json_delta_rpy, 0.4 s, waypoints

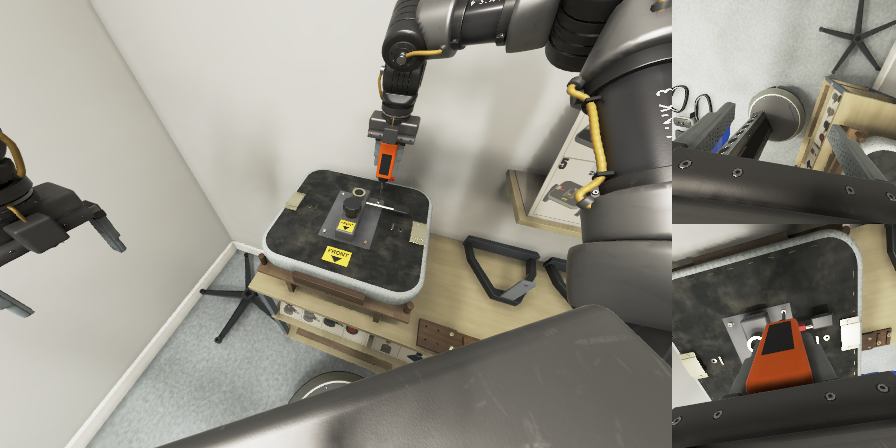R 588 -285 397, 0 -1 -100, -57 -82 0, 42. L 377 314 452, -11 12 -99, 81 -56 -16, 110. Base. Head -15 50. Camera 123 -19 752, 62 -17 -76, -26 -97 0

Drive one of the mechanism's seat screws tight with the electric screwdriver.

{"right": {"position": {"x": 0.6, "y": -0.6, "z": -6.5}, "rotation": {"roll": 0.2, "pitch": 0.2, "yaw": 0.0}, "grip": 0.29}, "left": {"position": {"x": 1.2, "y": -0.5, "z": -0.2}, "rotation": {"roll": 0.0, "pitch": 0.1, "yaw": 0.0}}}
